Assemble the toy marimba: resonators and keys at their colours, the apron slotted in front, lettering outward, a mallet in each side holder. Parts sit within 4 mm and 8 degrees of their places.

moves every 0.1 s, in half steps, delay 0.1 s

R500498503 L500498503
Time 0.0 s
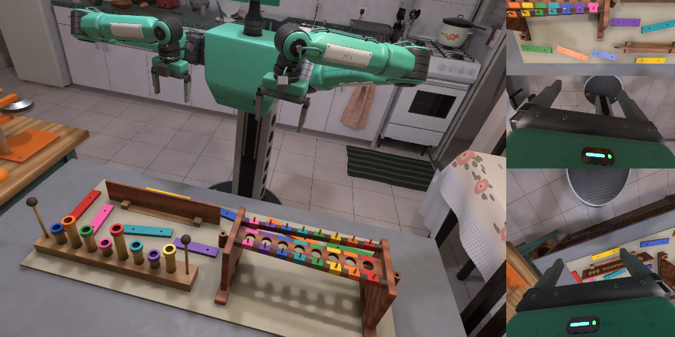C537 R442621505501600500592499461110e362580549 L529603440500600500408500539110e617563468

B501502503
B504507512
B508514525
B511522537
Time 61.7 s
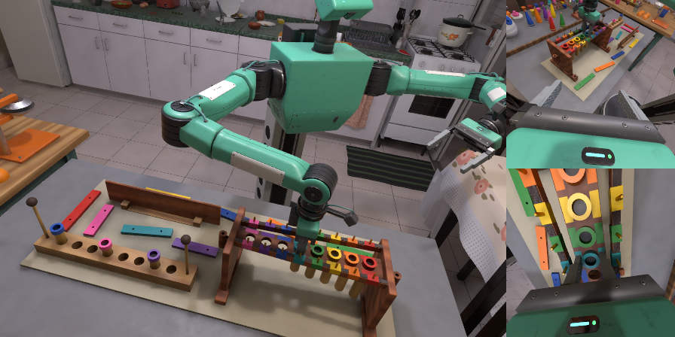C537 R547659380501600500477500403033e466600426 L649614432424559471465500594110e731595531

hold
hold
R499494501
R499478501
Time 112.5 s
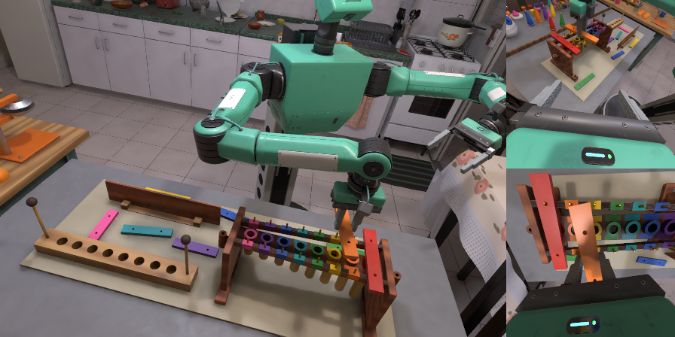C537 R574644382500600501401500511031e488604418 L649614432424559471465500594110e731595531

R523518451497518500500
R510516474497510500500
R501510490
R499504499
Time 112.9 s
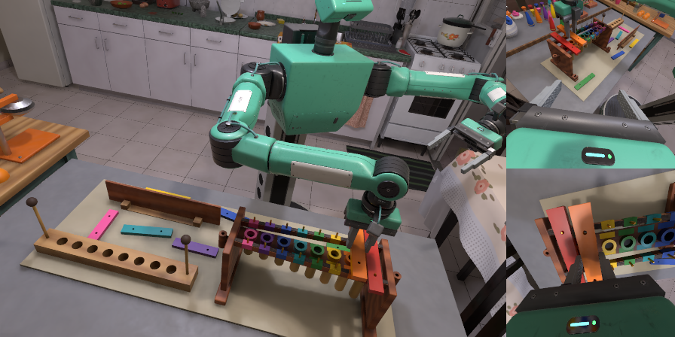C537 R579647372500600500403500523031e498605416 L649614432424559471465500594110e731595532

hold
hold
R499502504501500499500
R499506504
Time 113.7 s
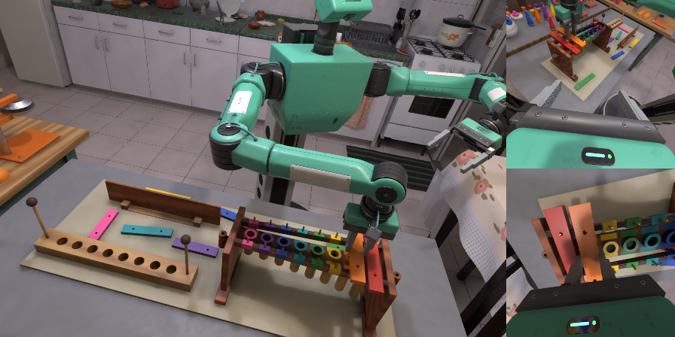C537 R579651373500600500403500523031e498607416 L649614432424559471465501594110e731595531

R499514501
hold
hold
R499498501500498500510
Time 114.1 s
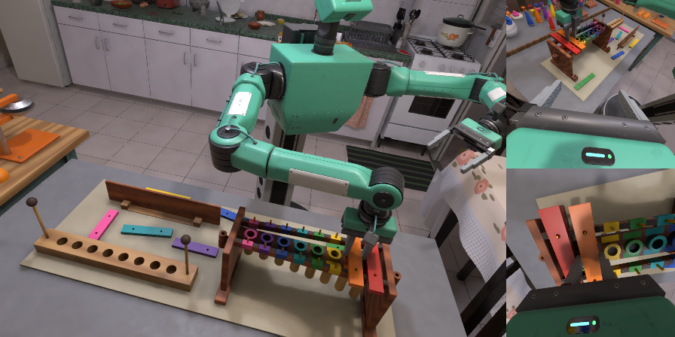C537 R579654372500600500403500523031e497609416 L649614432424559471465500594110e731595531

R499498501500498500504
R501496501
R500482503501502499500
R492466506501504499500
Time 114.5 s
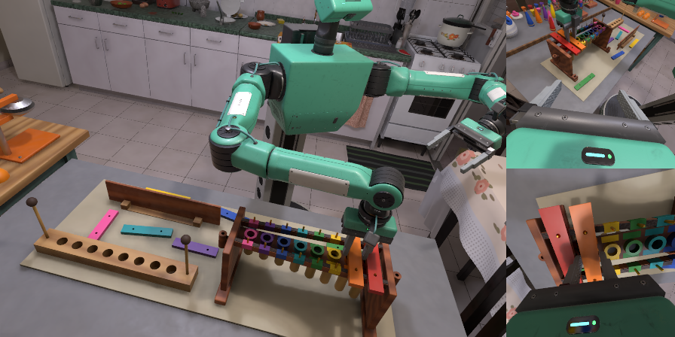C537 R579653372500600500402500522035e498608416 L649614432424559471465500594110e731595531

R469458520499510499500
R441462539499516499509
R419476551500522500500
R408488558500524500500
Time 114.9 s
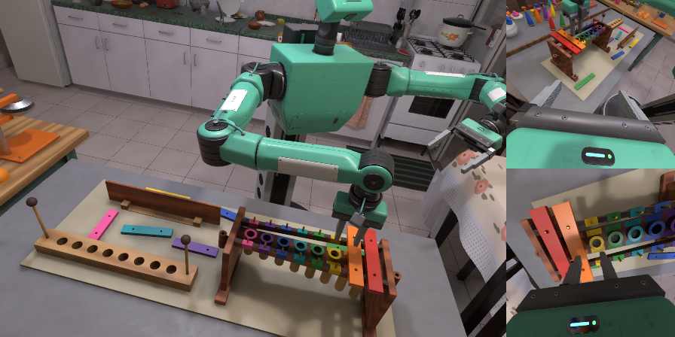C537 R571645378501600500405501531035e490606417 L649614432424558471465500594110e731595532

R404496562500526500500
R404500562503526500500
R404504562503526500500e406502548
R404506562501528501500e410496553
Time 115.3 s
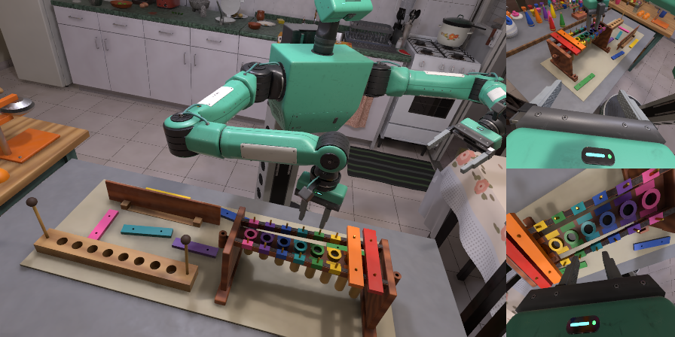C537 R550645391501600500413501549044e468607425 L649614432424558471465500594110e731595531

R406506563501528501500
R406508563501528501500
R406510563501528501500
R406510563501528499500
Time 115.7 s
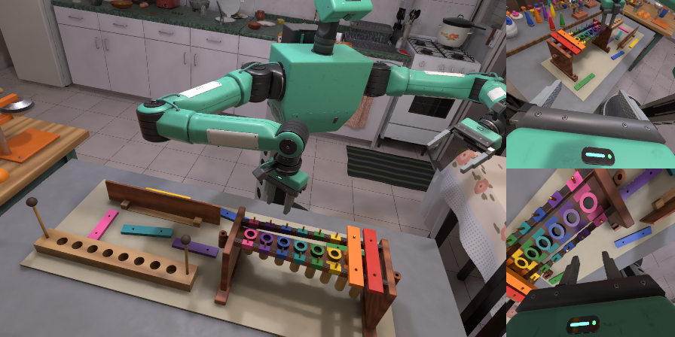C537 R530647405500600500425500566044e448606439 L649614432424559471465500594110e731595531

R406510563501530499500
R407512562501530501500
R409514560501528501500
R409514560501528501500
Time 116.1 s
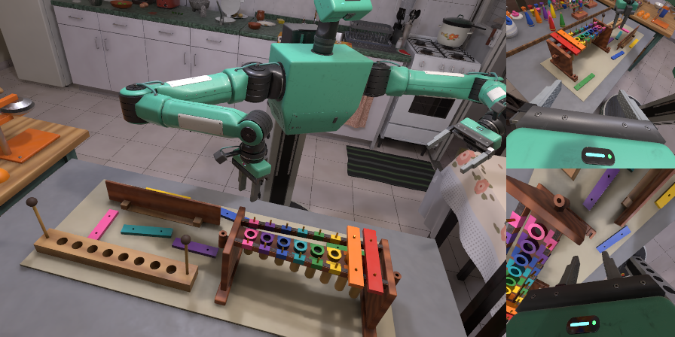C537 R509650418501600500442501581044e430606459 L649614432424559471465501594110e731595531

R409516560500530500500
R410518562500530500500
R410520562501528501500
R411524560501528501500e473482623
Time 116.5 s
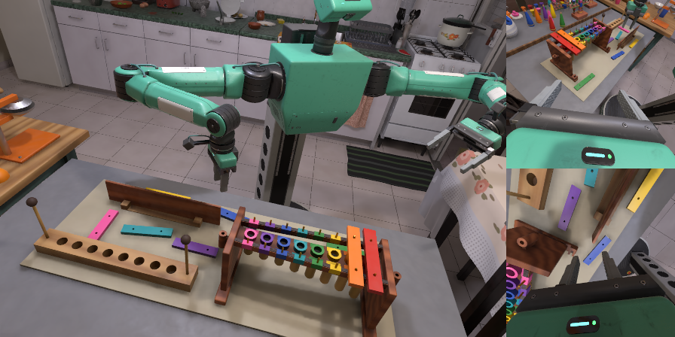C537 R489654432501600500462501592044e417602486 L649614432424559471465500594110e731595531

R413528559500528500500
R413530559500528500500
R414534560501528501500
R415538556500526500500
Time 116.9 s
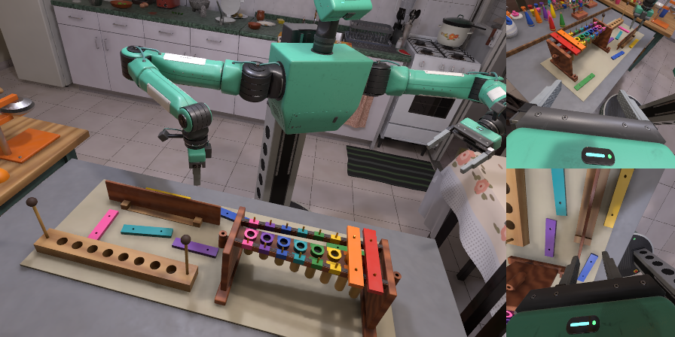C537 R469660445501600500483500598044e413597515 L649614432424559471465500594110e731595531

R419546554500526500500e515482594
R421554553500526500500e519486578
R428564548500526500500e516488560
R437574543500526503500e511492539
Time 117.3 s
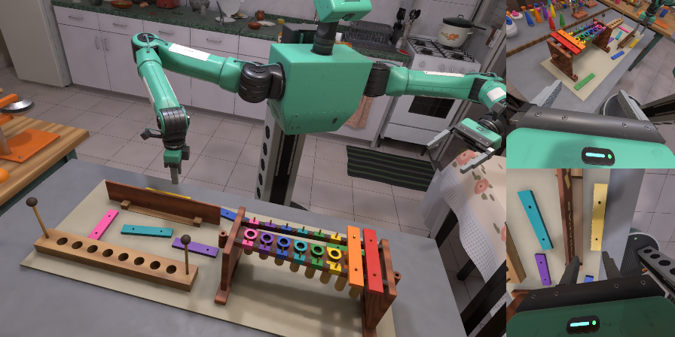C537 R451672456501600500503500600044e416593537 L649614432424559471465500594110e731595531

R452582532500524503500e503500511
R467580522500520500500e498508493
R484562512500514500500e495508485
R495538506500508500500e495506485
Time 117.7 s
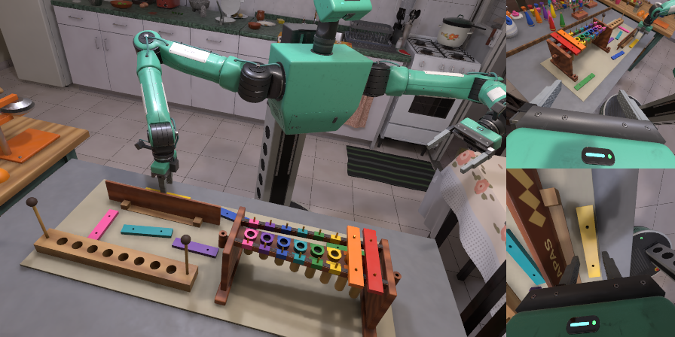C537 R442690463501600500520500598044e417592542 L649614432424559471465500594110e731595531

R500516503500504500500e497504492
hold
hold
hold
hold
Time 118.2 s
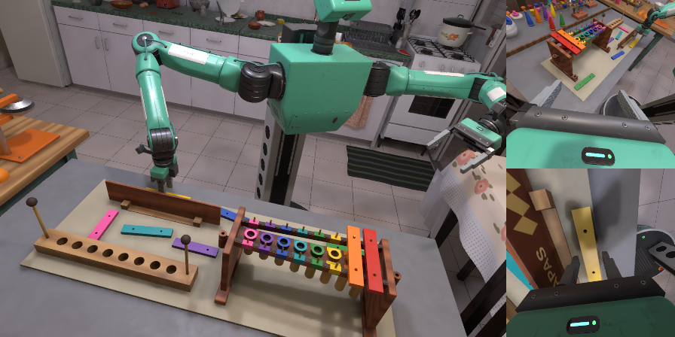C537 R442693463501600500522500597044e417593540 L649614432424559471465500594110e731595531

hold
R499512499499500501500
R499524499497502503500
R499526501
R499520501
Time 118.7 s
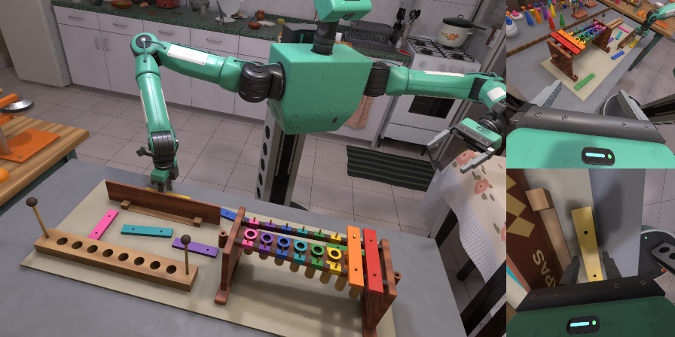C537 R441697463500600499523501597044e416594538 L649614432424559471465500594110e731595531

R500510503
R501502501
hold
R501498501499500499480
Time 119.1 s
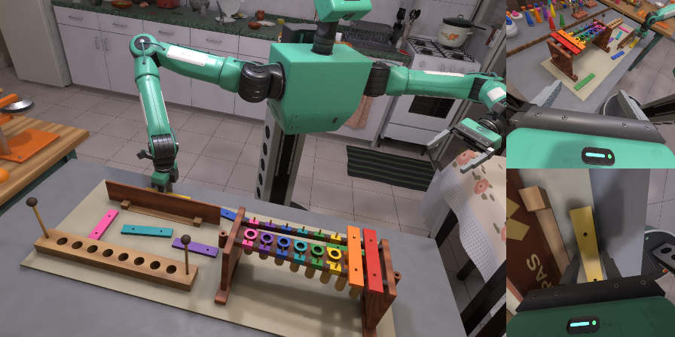C537 R441699463499600499523501597044e416594537 L649614432424559471465500594110e731595531

hold
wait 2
R500496503
R500480503500496500504
R503456500500492500500e505492518
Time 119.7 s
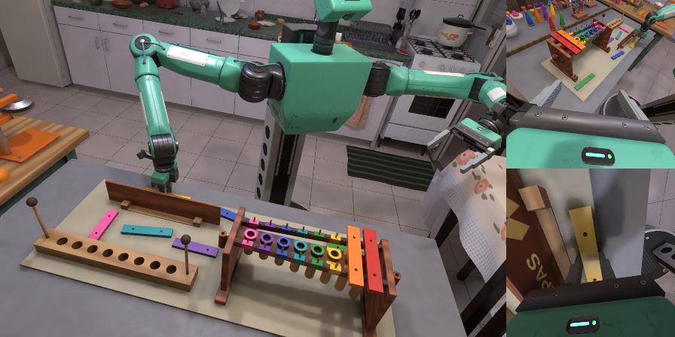C537 R441699463500600499523501597031e416594537 L649614432424559471465500594110e731595531

R510428495500486500500e508494524
R519408488500480500500e507490522
R531404480500476500500e503490503
R544410472500474500500e496498486
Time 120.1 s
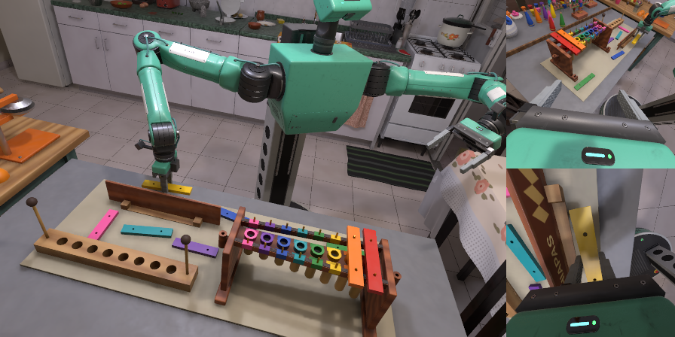C537 R443685461500600499513501599031e418592542 L649614432424559471465500594110e731595531

R553420464501474501500e488506465
R561426458501474501500e484512443
R570436455500472500500e483518426
R574444451500472500500
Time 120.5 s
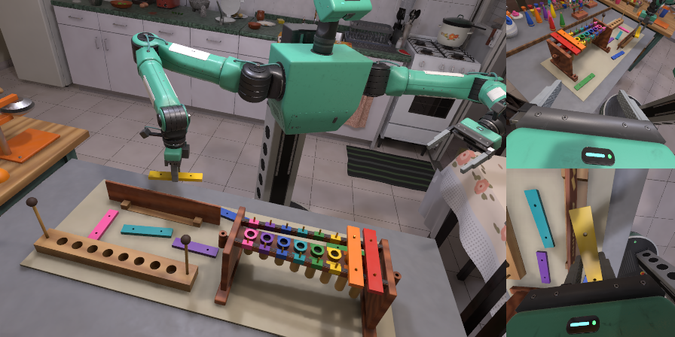C537 R455666453499600499493501600031e416593535 L649614432424559471465500594110e731595531

R578452449500472500500
R581458446499472499500
R582464444499474499500
R583468446500474500500
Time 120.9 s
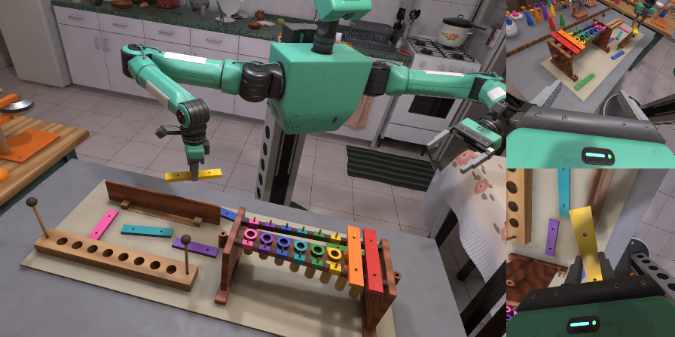C537 R472656441500600499472501596031e413597513 L649614432424559471465500594110e731595531

R583472446500472500500
R585474444500472500500
R585478444500472500500
R586480443499472499500
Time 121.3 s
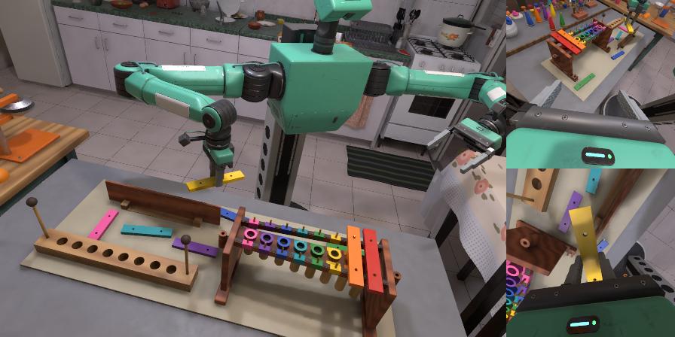C537 R490649429500600500452500588031e418602485 L649614432424559471465500594110e731595531

R586484443499472499500
R585486444500472500500
R585488444500472500500e571508397
R586488443499472499500e573502407
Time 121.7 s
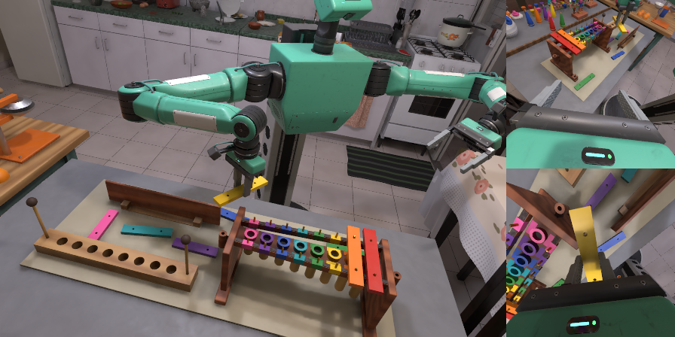C537 R509646415500600500434500575031e430607460 L649614432424559471465500594110e731595531

R586490443499472499500
R586492443499472499500
R586492443497472500500
R586494443499474501500
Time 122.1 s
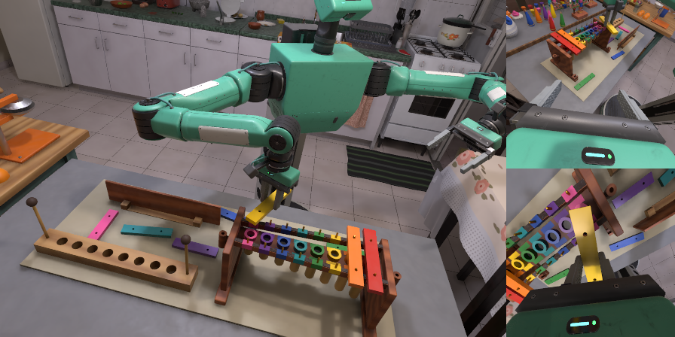C537 R529644402500600500419500559031e446608440 L649614432424559471465500594110e731595531

R586494443500474500500
R586496443499474499500
R586498443499476499500
R585500444499476499500
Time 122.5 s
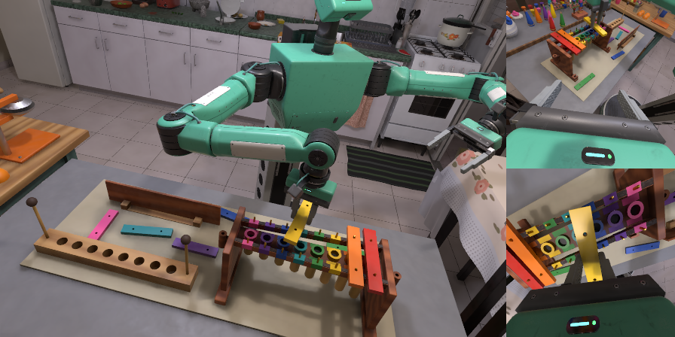C537 R548643389500600500409500542031e466608426 L649614432424559471465500594110e731595531

R576506448499478499500e583494467
R564512455499482499500
R541516472499488499500
R518518486499494499500
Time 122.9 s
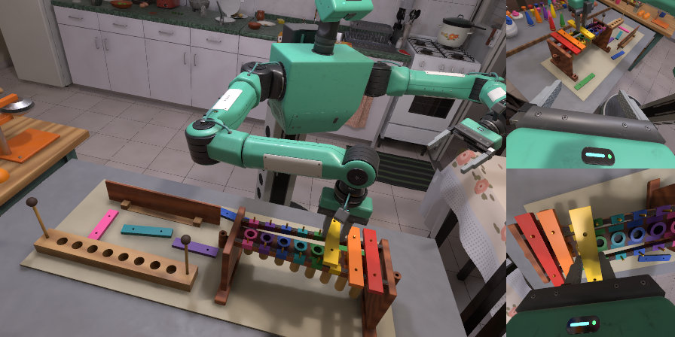C537 R566645377500600500403500526031e485607419 L649614432424559471465500594110e731595531

R501512496
hold
hold
hold
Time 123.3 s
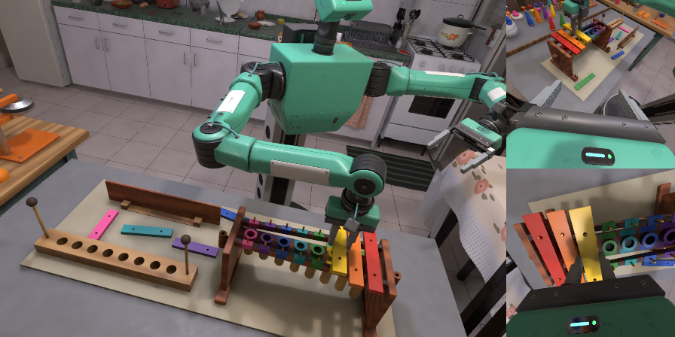C537 R568648375500600500403500523031e487608418 L649614432424559471465501594110e731595532

R499500501500498500500
R499504501501498501500
R499510501
R497514503
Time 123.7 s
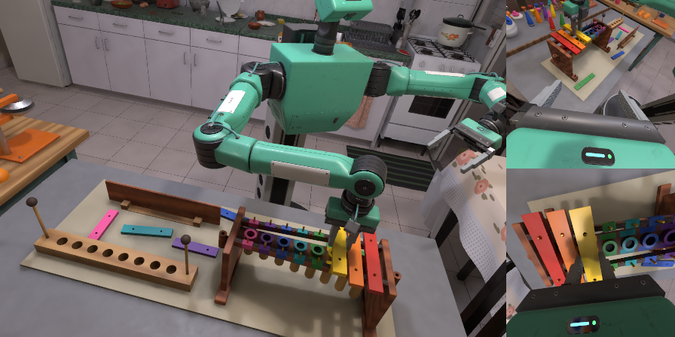C537 R568649375500600500403499522031e488608418 L649614432424559471465500594110e731595532

R497520503
R499524501
R499514501
hold
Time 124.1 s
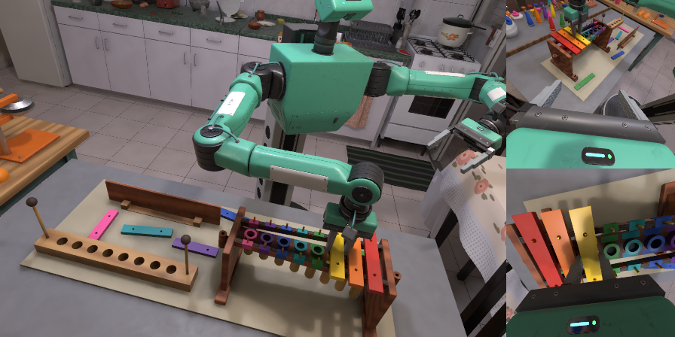C537 R568653375499600500403499522031e487610418 L649614432424559471465500594110e731595532

hold
R499498501500500500510
R499498501500500500504
R499496501
R503484503499498499500
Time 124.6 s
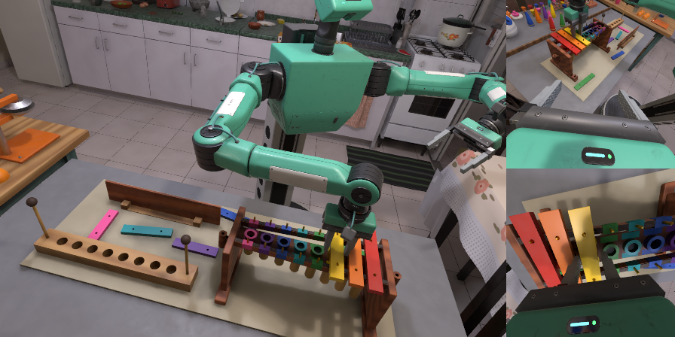C537 R568653375499600501403499523040e487611418 L649614432424559471465501594110e731595531

R505470507499494499500
R520464526500484500500
R539464546500472500509
R550468555500466500500
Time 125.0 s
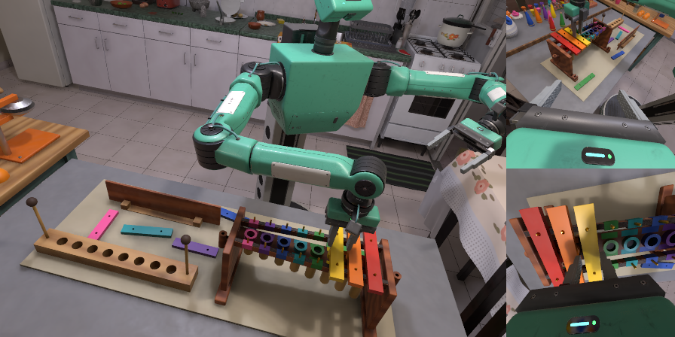C537 R570649377500600500401500517035e489608418 L649614432424559471465500594110e731595532

R552474559500462500500
R553478561500462500500
R550480558501462499500e534476492
R550488558501462499500e532466494 Le498502493
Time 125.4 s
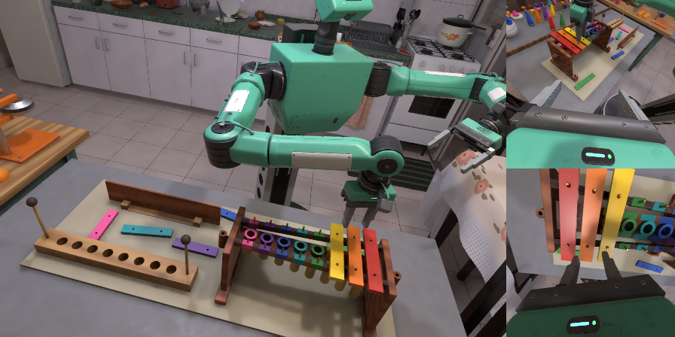C537 R582643390499600500401499489044e496606416 L649614432424559471465500594110e731595532

R547500558500462500500
R543522551500462500500
R536542543501462499500
R527556532501462499500
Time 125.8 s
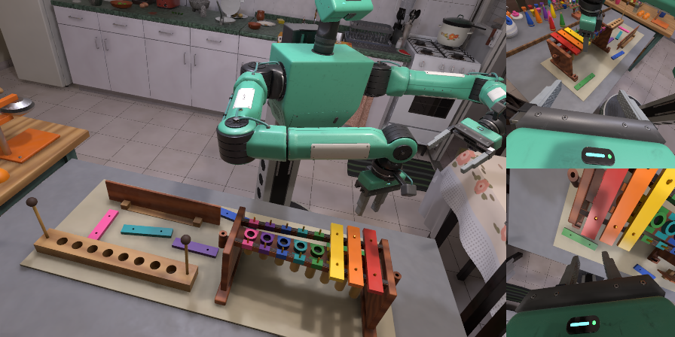C537 R593644402499600500408499460044e503602415 L649614432424558471465501594110e731595531

R520564526500462500500
R515570522499462499500
R511572518499462499500
R508574512501464499500
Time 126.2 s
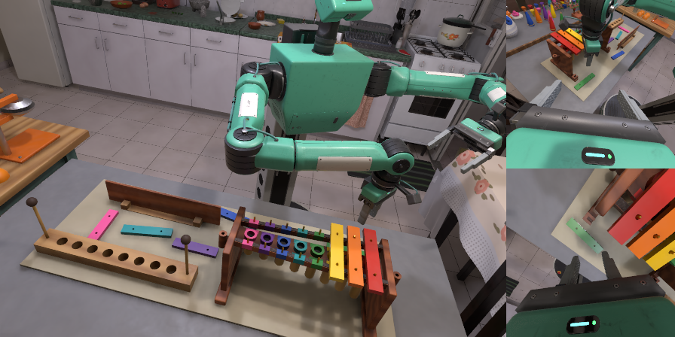C537 R599658407499600500424499435044e507610415 L649614432424559471465500594110e731595531

R505576510501464499500
R503578508500462500500
R502580507500462500500
R502578504499464499500
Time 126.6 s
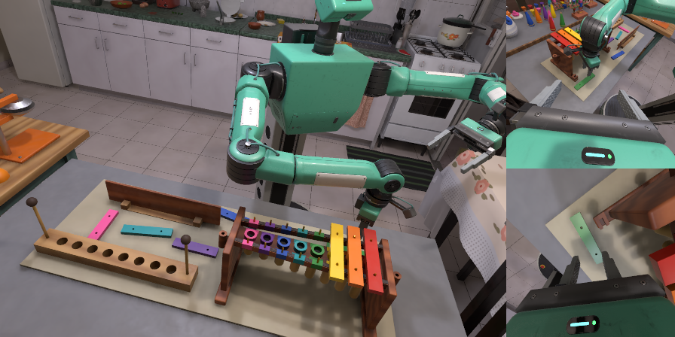C537 R601675410499600500446500416044e508618416 L649614432424559471465500594110e731595531

R500572503499468499500
R499554501500476500500
R499534501501486499500
R499514501500494497500
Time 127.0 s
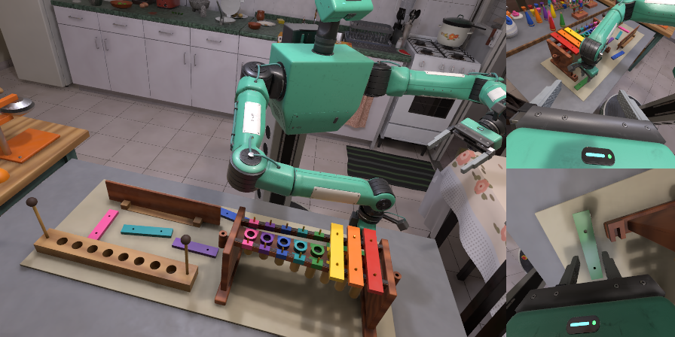C537 R601691410499600500467500405044e509625417 L649614432424559471465500594110e731595531

hold
hold
R499498501
R499500501
R497512503
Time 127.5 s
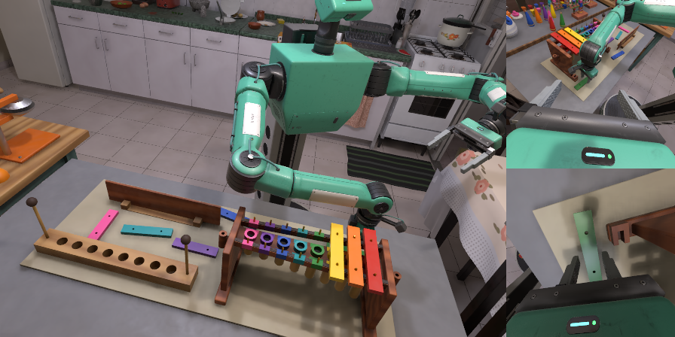C537 R601693410500600500470500405044e509626417 L649614432424558471465500594110e731595531

R496524502
R496526502
R497522503
R499512501
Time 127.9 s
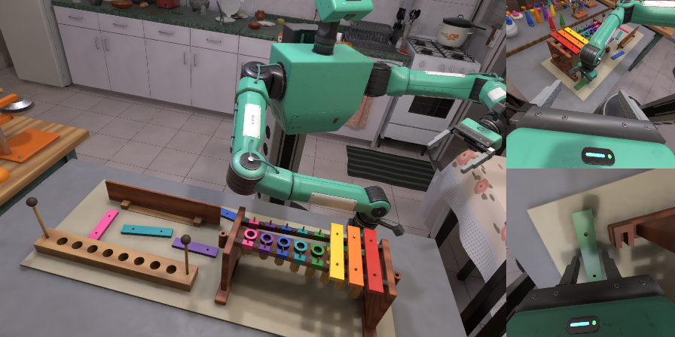C537 R601698410500600500470500405044e509629418 L649614432424558471465500594110e731595531

hold
hold
R497498503500500500480
hold
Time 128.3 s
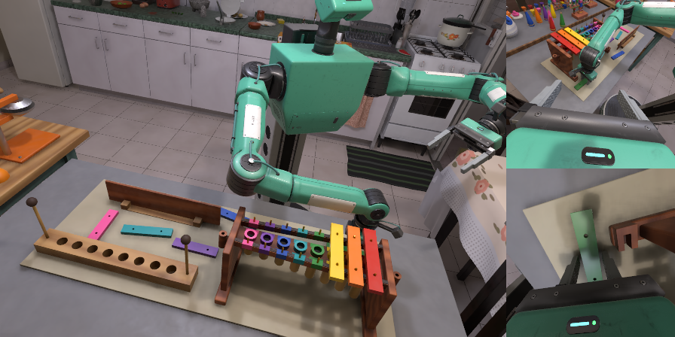C537 R601699410500600500470500405044e509630418 L649614432424558471465500594110e731595531

hold
hold
R497494500
R497478500500506500500
R497458500500512500504
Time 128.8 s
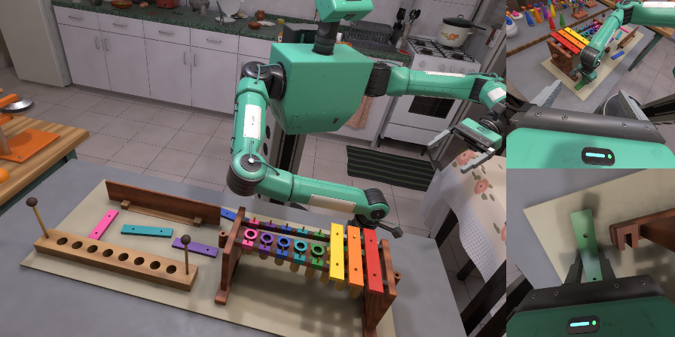C537 R601699410500600500470500405031e509629418 L649614432424558471465500594110e731595531

R497430500499522501500
R497408500500530500500
R497400500500534500500
R496402502500536500500e500452492
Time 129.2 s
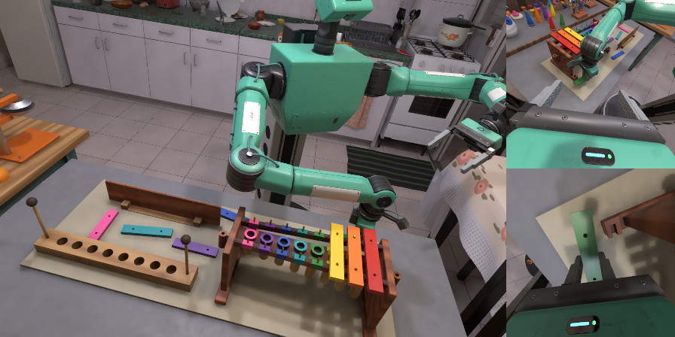C537 R601685410500600499455500411031e508623417 L649614432424558471465500594110e731595531

R494404500500536500500
R494406497500536500500
R494410497500536500500
R491410498500536500500
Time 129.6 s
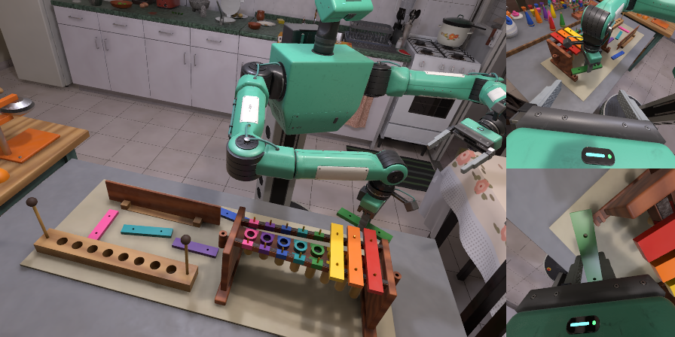C537 R600664410500600499432500427031e508613415 L649614432424558471465500594110e731595531

R490410496500536500500
R487414494500534500500
R484428491500530500500
R478444486500526500500
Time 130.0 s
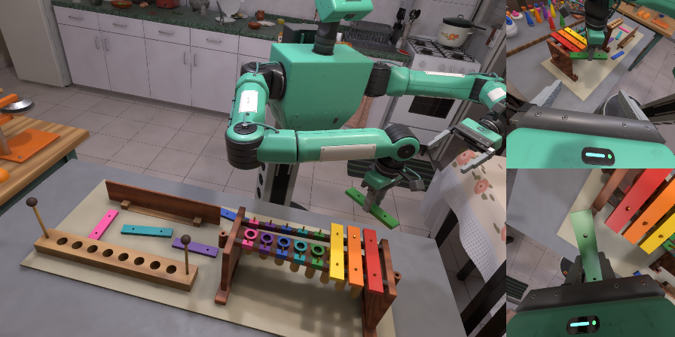C537 R599644409500600499415500448031e507604415 L649614432424558471465500594110e731595531

R466472475500526500500
R453498466500526500500
R439512457500530500500
R431514452500534500500
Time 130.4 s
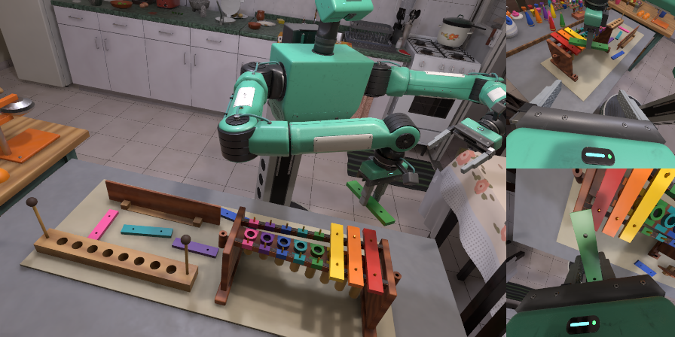C537 R593637404500600499407500464031e501600415 L649614432424558471465500594110e731595531

R428516449500534500500
R426516448500536500500
R425516446500536500500
R425518446500534500500
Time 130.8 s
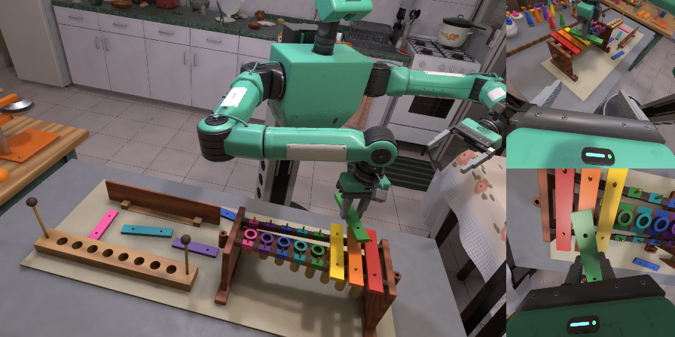C537 R576641392500600500400500493031e489603418 L649614432424558471465500594110e731595531

R428518449500532500500
R435516453499530501500
R454514467499520501500
R475512483500510500500
